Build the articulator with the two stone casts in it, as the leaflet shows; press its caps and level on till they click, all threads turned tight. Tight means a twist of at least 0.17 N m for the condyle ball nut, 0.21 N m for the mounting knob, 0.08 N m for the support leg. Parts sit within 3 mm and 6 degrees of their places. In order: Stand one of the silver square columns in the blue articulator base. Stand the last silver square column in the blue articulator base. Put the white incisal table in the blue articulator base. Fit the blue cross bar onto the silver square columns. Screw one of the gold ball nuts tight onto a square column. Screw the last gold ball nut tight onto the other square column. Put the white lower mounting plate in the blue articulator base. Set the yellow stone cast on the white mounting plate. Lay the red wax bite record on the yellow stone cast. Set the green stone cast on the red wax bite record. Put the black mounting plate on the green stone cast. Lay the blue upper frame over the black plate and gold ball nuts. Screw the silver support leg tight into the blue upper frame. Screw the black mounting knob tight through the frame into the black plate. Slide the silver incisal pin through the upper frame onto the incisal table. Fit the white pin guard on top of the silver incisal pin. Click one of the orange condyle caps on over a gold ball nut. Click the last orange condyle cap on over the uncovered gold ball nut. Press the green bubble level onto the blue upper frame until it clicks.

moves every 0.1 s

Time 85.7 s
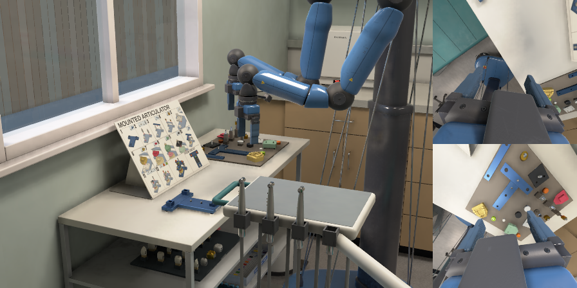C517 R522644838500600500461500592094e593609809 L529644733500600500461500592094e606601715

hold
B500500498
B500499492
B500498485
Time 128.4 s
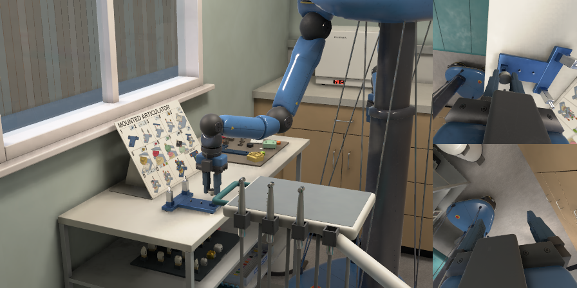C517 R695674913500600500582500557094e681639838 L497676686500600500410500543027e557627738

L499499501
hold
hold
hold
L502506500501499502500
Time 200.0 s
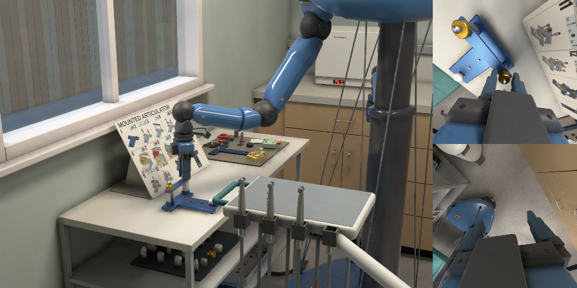C517 R695674913500600500582500557094e681639838 L473671713500600500460500591033e545623747

L500500500500447500500
L500500500500447500500
L500499500500447500500
L500499500500447500500
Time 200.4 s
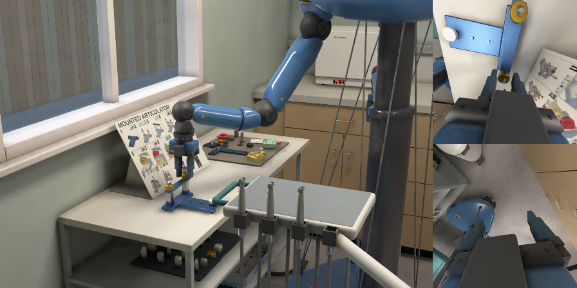C517 R695674913500600500582500557094e681639838 L473671713500600500409500542033e545623747

L500500500500447500500
L500500500500447500500
L500500500500447500500
L500500500500447500500
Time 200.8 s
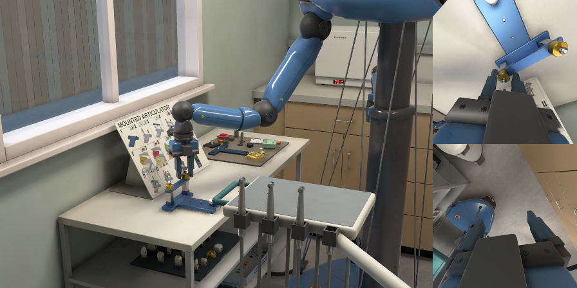C517 R695674913500600500582500557094e681639838 L473671713500600500407500462033e545623746

L501500500500447500500
L501500500500447500500
L500500500500447500500
L500499500499447500500
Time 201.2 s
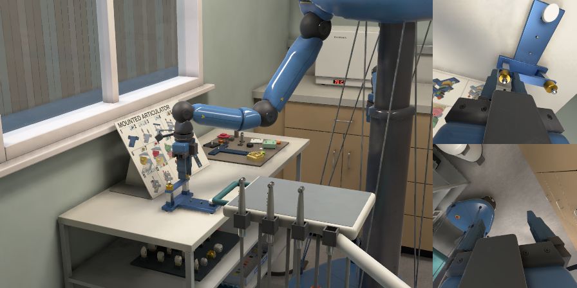C517 R695674913500600500582500557094e681639838 L473671713500600500475500403033e545623746

L500499500499451500500
L500500500500470500500
L500500500500490500500
hold
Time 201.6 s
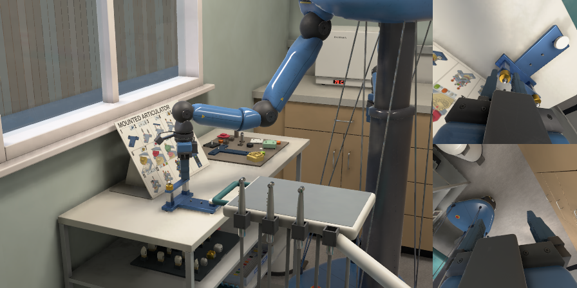C517 R695674913500600500582500557094e681639838 L473671713500600500512500401033e545623746

L500500500500500500467
hold
hold
hold
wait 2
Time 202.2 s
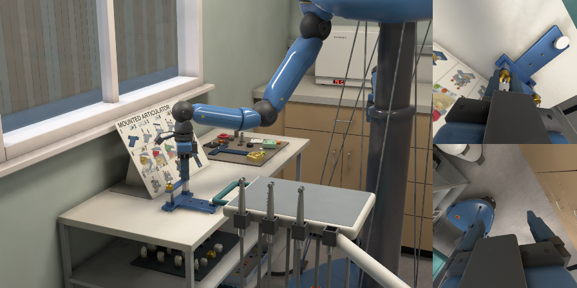C517 R695674913500600500582500557094e681639838 L473671713500600500512500401024e545623746

L500500500500523500500
L500500500500546500500
L500500500500553501500
L500500500500553501500
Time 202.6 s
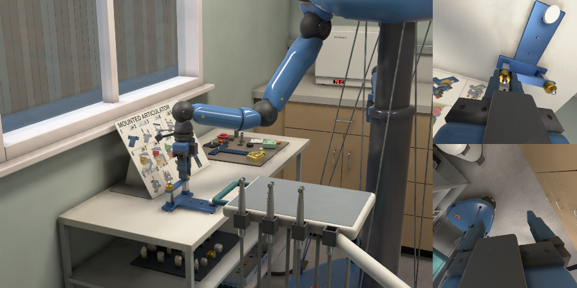C517 R695674913500600500582500557094e681639838 L473671713500600500458500409024e545623747

L500500499500553500500
L500500499500553500500
L500500499500553500500
L499500499500553501500
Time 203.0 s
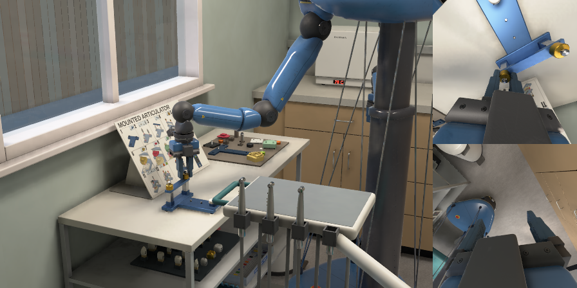C517 R695674913500600500582500557094e682639838 L473671713500600500409501460024e545623746

L499500499500553501500
L499500499500553501500
L499500500500553501500
L499500500499553500500
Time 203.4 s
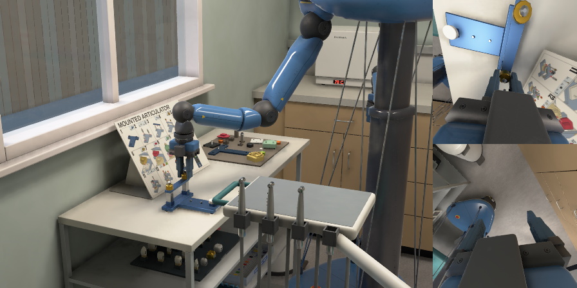C517 R695674913500600500582500557094e681639838 L474671713500600501413500548024e545623746

L499500500499553500500
L499500500500553501500
L500500500501554501500
L500500500500553500500
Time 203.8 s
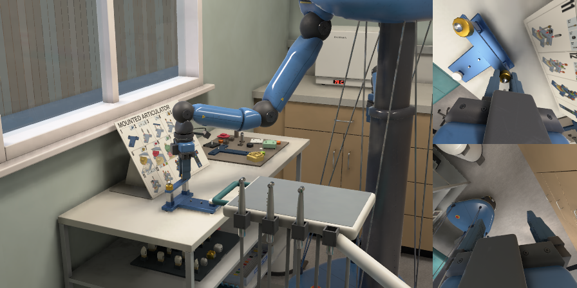C517 R695674913500600500582500557094e681639838 L473672713500600500477500597024e545623746

L500500500500553500500
L500500500500553500500
L500500500500553500500
L499500500500553500500
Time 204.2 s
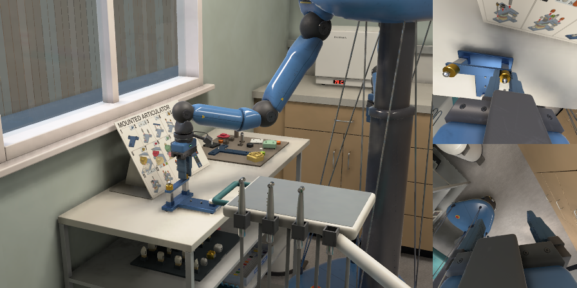C517 R695674913500600500582500557094e681639838 L473672713500600501555499584024e545623746

L499500500500553501500
L500500500499554501500
L500500500499554501500
L500500500500553501500
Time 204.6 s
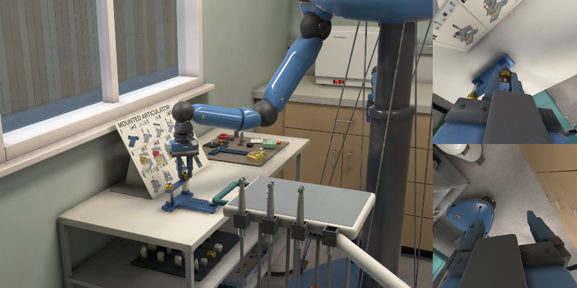C517 R695674913500600500582500557094e681639838 L473672713500600500599500516024e545623746

L500500500500553500500
L500500500500553500500
L500500501500553500500
L500500501500549501510
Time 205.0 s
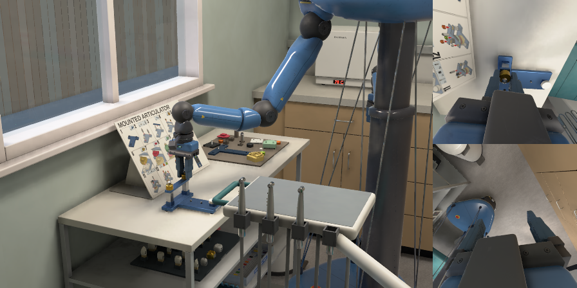C517 R695674913500600500582500557094e681639838 L473672713501600500579500439024e545623746

L500500500500530501509
L500500500500510500500
hold
L500500500500500500500
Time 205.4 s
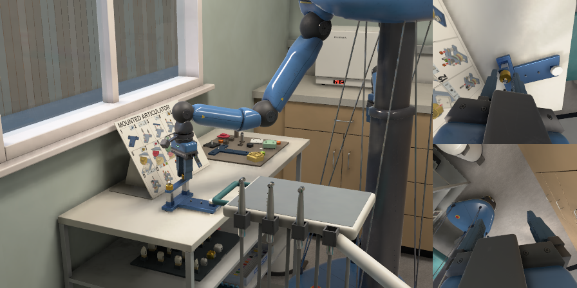C517 R695674913500600500582500557094e681639838 L473672713500600500560500420033e545623747

hold
L500500500500496500500
L500500500500477500500
L500499500500457500500
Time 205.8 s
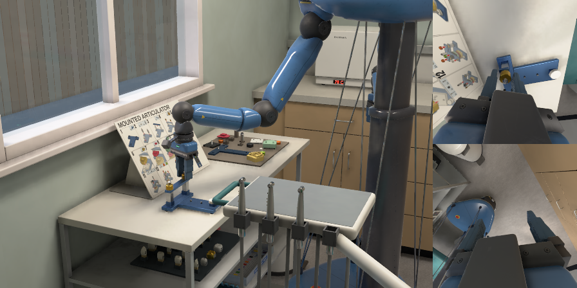C517 R695674913500600500582500557094e681639838 L473672713500600500566500425033e545623747

L500499500500449500500
L500500500500447500500
L500500500500447500500
L501500500500447500500
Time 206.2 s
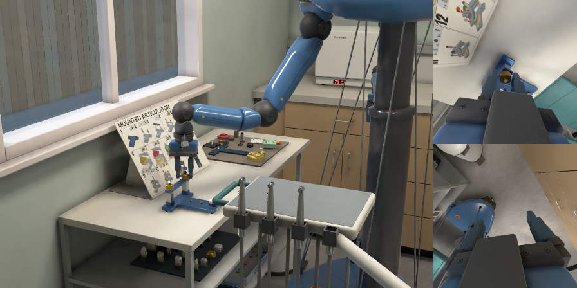C517 R695674913500600500582500557094e681639838 L473672713500600500600500493033e545623747

L501500500500447500500
L500499500500447500500
L500499500500447500500
L500500500500447500500
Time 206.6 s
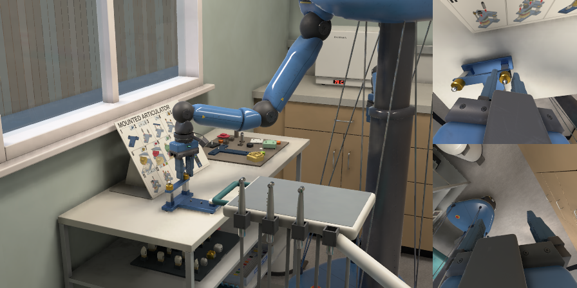C517 R695674913500600500582500557094e681639838 L473672713500600500566500575033e545623747

L500500500500446500500
L500499500500447500500
L500499500500447500500
L500500500500447500500
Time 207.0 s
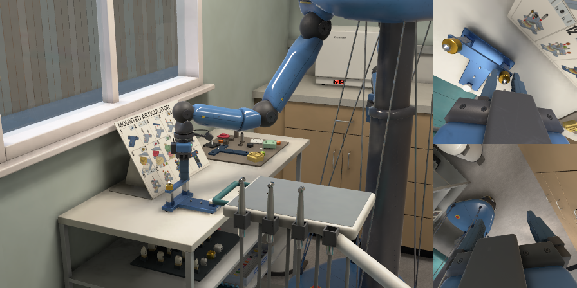C517 R695674913500600500582500557094e681639838 L473672713500600500489500599033e545623747

L500500500500447500500
L500500500500447500500
L500500500500447500500
L500499500500447500500
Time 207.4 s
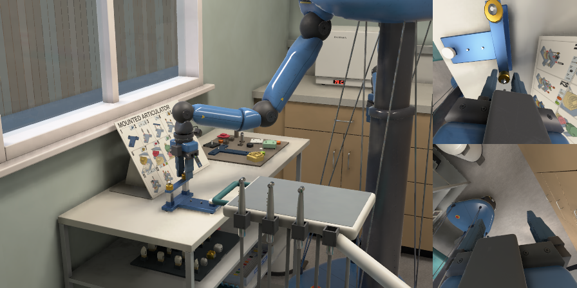C517 R695674913500600500582500557094e681639838 L473672713500600500420500560033e545623747

L500499500500447500500
L500500500500447500500
L500500500500447500500
L500500500500447501500
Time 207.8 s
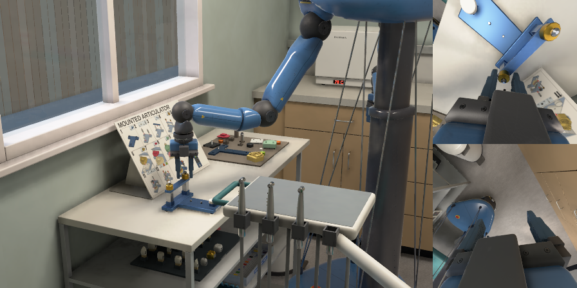C517 R695674913500600500582500557094e681639838 L473672713501600500402500482033e545623747

L500500500500447501500
L501500500500447500500
L500499500500447500500
L500499500500447500500
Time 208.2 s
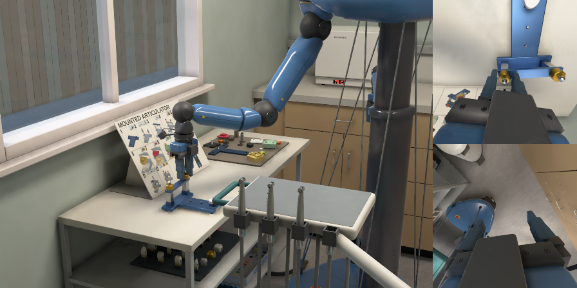C517 R695674913500600500582500557094e681639838 L473672713500600500446500416033e545623747

L500500500500447500500
L500500500500450500500
L500500500500469500500
L500499500500490500500
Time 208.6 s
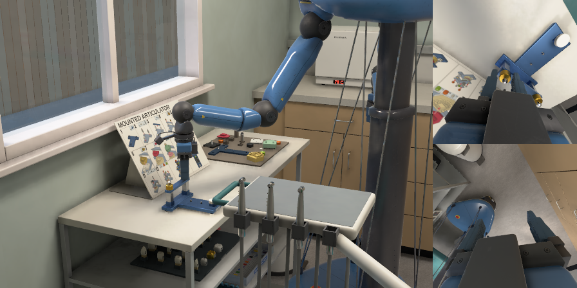C517 R695674913500600500582500557094e681639838 L473672713500600500508500400033e545623747

hold
L500500500500500500467
hold
hold
hold
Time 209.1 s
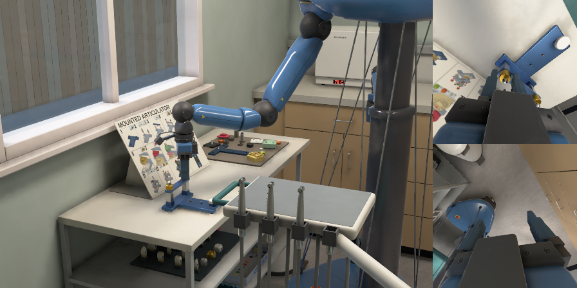C517 R695674913500600500582500557094e681639838 L473672713500600500512500401033e545623747

hold
hold
hold
hold
L500500500500522500500
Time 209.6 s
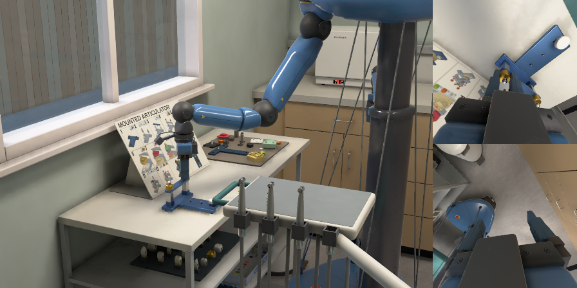C517 R695674913500600500582500557094e681639838 L473672713500600500512500401024e545623746

L500500500500544500500
L500500500500550500500
L500500499500550500500
L500500499500550500500
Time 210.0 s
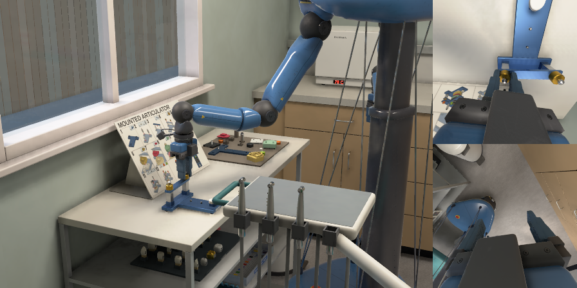C517 R695674913500600500582500557094e681639838 L473672713501600501436501423024e545623746

L500500499500550501500
L500500499500550501500
L499500499499551501500
L499500499499551501500
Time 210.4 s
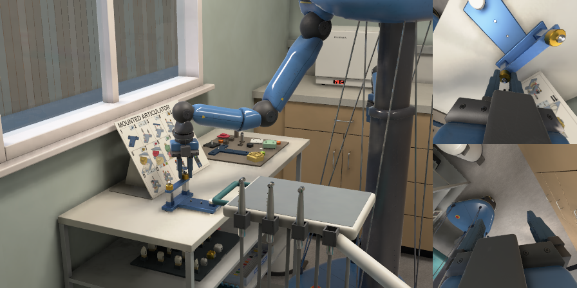C517 R695674913500600500582500557094e682639838 L474672713500600500402500481024e545623746

L499500499500550501500
L499500499500550500500
L499500499500551501500
L499500500500551501500
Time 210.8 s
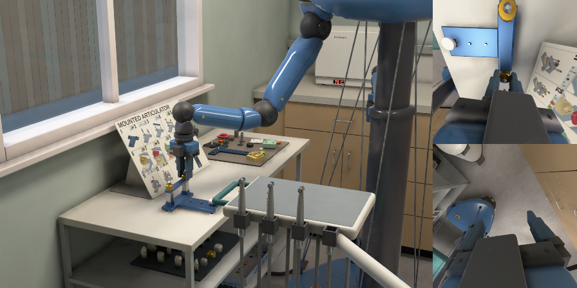C517 R695674913500600500582500557094e681639838 L474672713500600500423500564024e545623746

L499500500500550501500
L499500500500550500500
L499500500500550500500
L499500500500551501500
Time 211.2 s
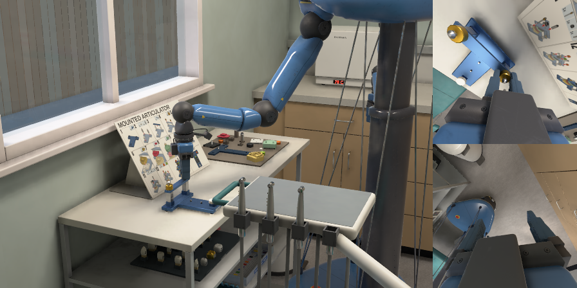C517 R695674913500600500582500557094e681639838 L474672713500600500489500599024e545623746

L499500500500551501500
L499500500500550500500
L499500500500550500500
L499500500500551500500
